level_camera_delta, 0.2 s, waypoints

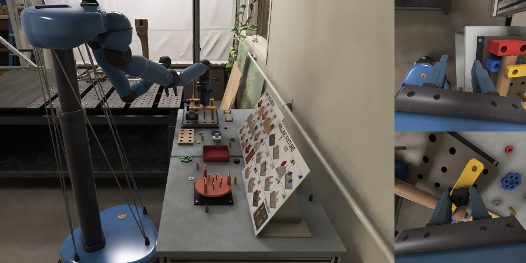R 41 661 1880, 0 100 0, 64 0 -77, 35. L -169 667 2067, 14 98 14, 97 -11 -20, 46. Base. Camera 798, 0 41 91, 100 0 0

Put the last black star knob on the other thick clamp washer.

R500504500500500500465 L500500500 B500500500
